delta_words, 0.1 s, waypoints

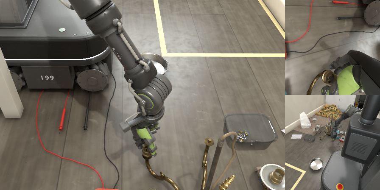R 39 653 447, 33 86 -39, -44 50 74, 43, tips 16 21 113, 26 81 114, 6 79 114, -12 48 57, -26 45 53. Camera 756, 3 71 70, 100 -4 0

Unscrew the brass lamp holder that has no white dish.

R right 1 down 1 cw 14 open 2t500499500i500499500m501500500r500499503l500500502
